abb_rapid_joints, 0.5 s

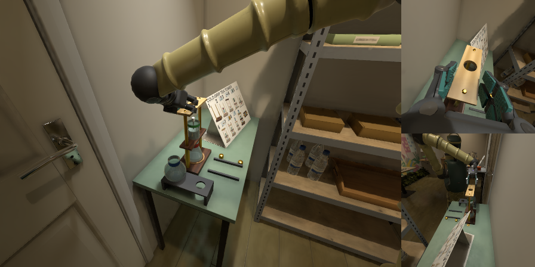R joints 144 14 59 115 80 81 116, 713 20 1032, 76 -33 -55, -39 -92 1, 57. Torso joints 404. Head -3 33. Camera 139 -5 1273, 84 -4 -54, -5 -100 0
MoveAbsJ [143.5,14.2,59.0,114.7,79.9,81.2,115.6], vmax, fine, tool0;
g_MoveTo 57.3;
Set_torso [403.9];
Set_head [-3.0,33.0];

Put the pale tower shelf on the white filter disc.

MoveAbsJ [143.2,14.1,58.7,115.1,79.4,81.0,116.5], vmax, fine, tool0;
g_MoveTo 47.5;
